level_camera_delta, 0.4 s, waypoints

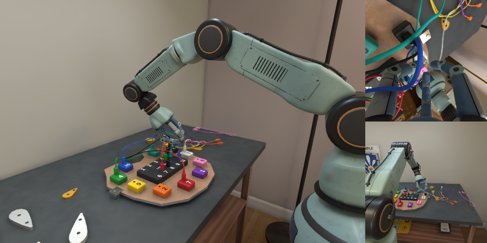R -4 294 782, 65 76 1, 76 -65 -2, 22, tips 0 -19 147, 16 10 147, -16 10 147. Base. Camera 1143, 1 27 96, 100 -3 0

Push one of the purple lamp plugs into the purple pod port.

R461429512500503538501t500499501i500501500m499500500
